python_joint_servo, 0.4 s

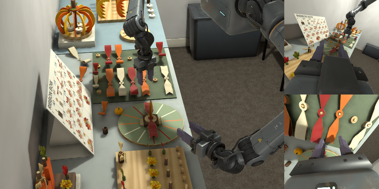R joints 51 57 -97 116 -60 -36 36, 276 -256 68, 0 0 -100, -97 -25 0, 46. L joints -7 77 -53 99 16 59 43, 317 284 221, 33 -95 -1, -95 -33 -1, 49. Torso joints 735. Base. Camera 838 1339 1255, -26 -76 -60, -94 34 -2
right.servo_j([0.887, 0.986, -1.700, 2.022, -1.043, -0.625, 0.635])
right.gripper.move(0.046)
left.servo_j([-0.118, 1.336, -0.921, 1.733, 0.286, 1.032, 0.759])
left.gripper.move(0.049)
torso.move(0.735)
base.move(0.000, 0.000, 0.000)

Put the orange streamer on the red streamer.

right.servo_j([0.838, 1.093, -1.666, 2.034, -0.980, -0.604, 0.967])
left.servo_j([-0.118, 1.334, -0.921, 1.732, 0.285, 1.033, 0.758])
